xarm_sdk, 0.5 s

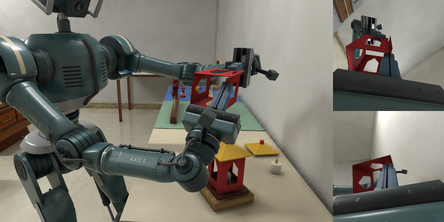R 607 -15 392, 2 77 63, 100 3 -7, 1. L 586 85 419, 4 -100 3, 2 3 100, 1. Base. Camera 787 -539 510, -52 80 -30, 84 54 -1
right.set_servo_cartesian([606.9, -14.6, 391.9, -6.0, -50.4, -83.8])
right.set_gripper_position(9)
left.set_servo_cartesian([586.1, 85.1, 418.6, 88.3, 1.1, 2.2])
left.set_gripper_position(7)
base.move(0.0, 0.0, 0.0)

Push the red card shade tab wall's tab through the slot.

right.set_servo_cartesian([606.9, -15.0, 391.8, -5.9, -50.1, -84.0])
right.set_gripper_position(0)
left.set_servo_cartesian([585.3, 86.2, 413.3, 88.3, 5.6, 2.6])
left.set_gripper_position(2)
base.move(-0.1, 0.0, 0.0)
